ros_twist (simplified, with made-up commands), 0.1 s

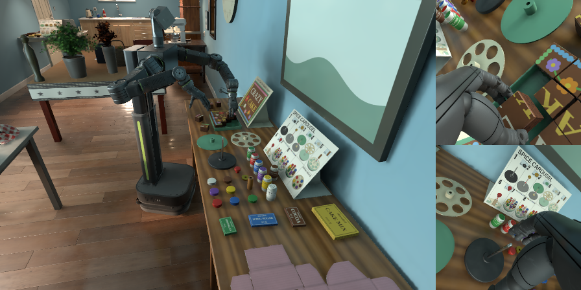R 392 -379 288, 0 0 -100, 100 0 0, 81, tips 13 -10 103, 18 89 104, 3 90 105, -11 90 102, -24 88 86. L 522 1 93, -8 24 -97, -29 92 25, 38, tips 12 -13 104, 20 -64 106, 5 -64 105, -8 -34 48, -18 -34 44. Base. Camera 671 -1563 806, -12 84 -53, 99 16 2

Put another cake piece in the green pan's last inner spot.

right_twist: {linear: {x: 0.000, y: 0.000, z: 0.000}, angular: {x: 0.00, y: 0.00, z: 0.00}}
right_gripper: {position: 0.081}
right_thumb: {thumb_x: 0.000, thumb_y: 0.000, thumb_z: 0.000}
right_index: {index_x: 0.000, index_y: 0.000, index_z: 0.000}
right_middle: {middle_x: 0.000, middle_y: 0.000, middle_z: 0.000}
right_ring: {ring_x: 0.000, ring_y: 0.000, ring_z: 0.000}
right_little: {little_x: 0.000, little_y: 0.000, little_z: 0.000}
left_twist: {linear: {x: -0.001, y: -0.004, z: -0.039}, angular: {x: 0.00, y: 0.00, z: 0.00}}
left_gripper: {position: 0.023}
left_thumb: {thumb_x: 0.000, thumb_y: 0.000, thumb_z: 0.000}
left_index: {index_x: 0.000, index_y: 0.000, index_z: 0.000}
left_middle: {middle_x: 0.000, middle_y: 0.000, middle_z: 0.000}
left_ring: {ring_x: 0.000, ring_y: 0.000, ring_z: 0.000}
left_little: {little_x: 0.000, little_y: 0.000, little_z: 0.000}
cmd_vel: {linear: {x: 0.000, y: 0.000}, angular: {z: 0.00}}
